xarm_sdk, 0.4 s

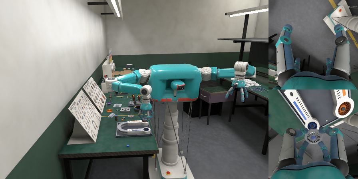R 382 -281 923, -1 -1 -100, -26 97 0, 44, tips 0 -27 123, 29 0 122, 0 30 123, -29 0 123. L 394 360 1071, 0 0 -100, 0 -100 0, 126, tips 0 73 123, 73 0 123, 0 -73 123, -73 0 123. Base. Camera 1579 -392 1516, -96 3 -30, 3 100 -2
right.set_servo_cartesian([382.3, -280.6, 922.7, -179.8, -0.4, -165.0])
right.set_gripper_position(299)
right.move_thumb(0.0, -27.5, 122.6)
right.move_index(28.6, 0.0, 122.5)
right.move_middle(0.0, 30.3, 122.6)
right.move_ring(-29.0, 0.0, 122.6)
left.set_servo_cartesian([393.7, 359.6, 1071.1, -180.0, 0.1, 0.1])
left.set_gripper_position(850)
left.move_thumb(0.0, 72.7, 123.1)
left.move_index(72.8, 0.0, 123.1)
left.move_middle(0.0, -72.8, 123.1)
left.move_ring(-72.8, 0.0, 123.1)
base.move(0.0, 0.0, 0.0)

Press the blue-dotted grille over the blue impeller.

right.set_servo_cartesian([387.4, -280.0, 888.7, -180.2, 0.4, -165.0])
right.set_gripper_position(199)
right.move_thumb(0.0, -17.5, 118.8)
right.move_index(13.6, 2.0, 117.5)
right.move_middle(-2.0, 13.3, 116.6)
right.move_ring(-12.0, 2.0, 116.6)
left.set_servo_cartesian([394.0, 359.5, 1071.0, -180.0, 0.1, 0.1])
base.move(0.1, 0.0, 0.0)
